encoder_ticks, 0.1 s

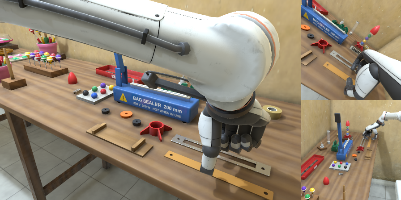R joints 66 29 76 17 74 -99, 439 -546 34, 0 0 -100, 100 -4 0, 18, tips 24 39 154, 24 95 157, 9 62 105, -14 57 94, -30 55 85. Torso joints 262. Base. Camera 59 -600 344, 79 45 -42, 49 -87 0
2804,2376,2914,2242,2888,924,18,24,39,154,24,95,157,9,62,105,-14,57,94,-30,55,85,262,0,0,2048

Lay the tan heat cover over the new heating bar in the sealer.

2804,2376,2925,2250,2873,920,19,25,38,155,24,95,157,9,62,106,-15,57,94,-29,55,85,262,0,0,2048
